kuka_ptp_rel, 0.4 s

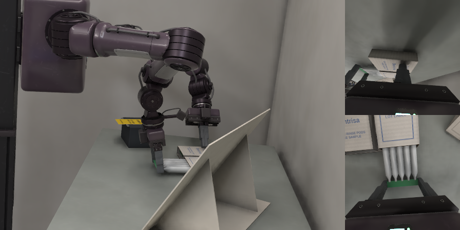R joints 94 35 -119 126 -67 -24 2, 365 -123 20, 20 -1 -98, -7 -100 0, 83. L joints 73 28 -87 73 -55 17 41, 552 -2 45, -3 -62 -78, 100 -5 0, 0. Torso joints 725. Base. Camera -77 -1720 617, 27 93 -26, 96 -26 10

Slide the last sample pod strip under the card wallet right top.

R: PTP_REL {A1 0.07, A2 0.23, A3 0.15, A4 -1.29, A5 0.41, A6 0.66, A7 -1.49}
R: GRIP(69.9)
